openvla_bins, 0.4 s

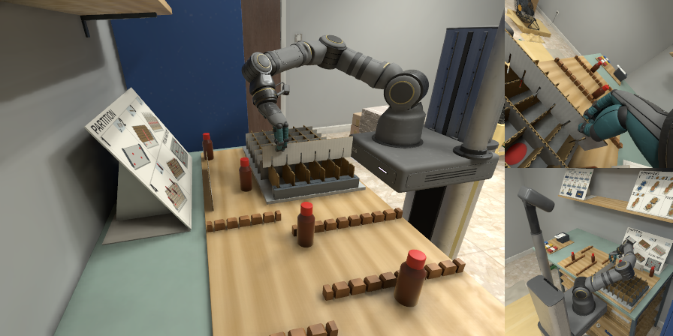R 72 -54 721, 10 90 43, 28 39 -88, 0, tips 13 33 104, 18 44 104, 4 43 103. Base. Camera 402, -5 -90 -44

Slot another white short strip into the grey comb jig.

129 147 137 128 128 128 0 128 128 128 128 128 128 128 128 128 128 128 128
